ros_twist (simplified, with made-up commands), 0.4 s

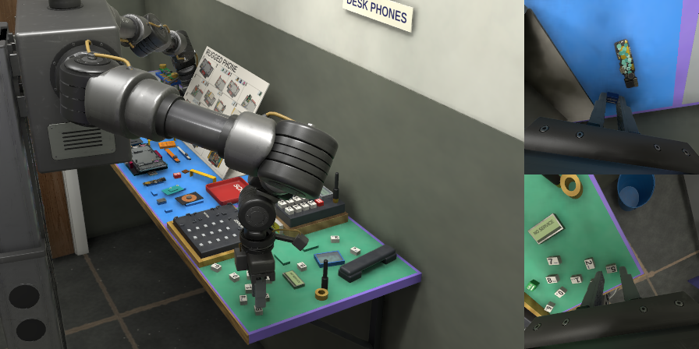R 344 -310 42, 1 0 -100, -11 -99 0, 28. L 467 763 19, 26 -10 -96, 35 94 0, 19. Base. Camera 27 -1367 881, 26 85 -45, 96 -30 0

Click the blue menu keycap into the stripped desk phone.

right_twist: {linear: {x: 0.000, y: 0.000, z: 0.000}, angular: {x: 0.00, y: 0.00, z: 0.00}}
right_gripper: {position: 0.028}
left_twist: {linear: {x: -0.044, y: 0.045, z: 0.053}, angular: {x: 0.00, y: 0.00, z: 0.02}}
left_gripper: {position: 0.000}
cmd_vel: {linear: {x: 0.000, y: 0.000}, angular: {z: 0.000}}
